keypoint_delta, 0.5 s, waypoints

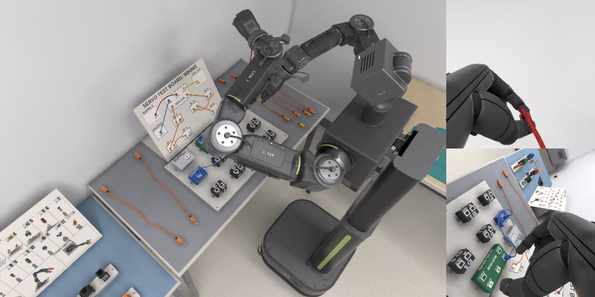R 159 974 885, -26 94 22, -66 0 -75, 22, tips 13 15 104, 13 63 106, 5 36 62, -9 34 53, -18 33 47. L 50 644 926, -28 52 81, 43 82 -38, 2, tips 12 -28 104, 13 -48 105, 5 -38 53, -9 -36 47, -18 -35 43. Base. Camera 2067, -1 84 55, 100 2 0

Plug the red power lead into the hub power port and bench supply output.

R503490509504502491506501501t500500500m500500500r500500502l500500501 L499500500498497501502504498t503479492i504518492m500500500r501501501l501501501 B500500500
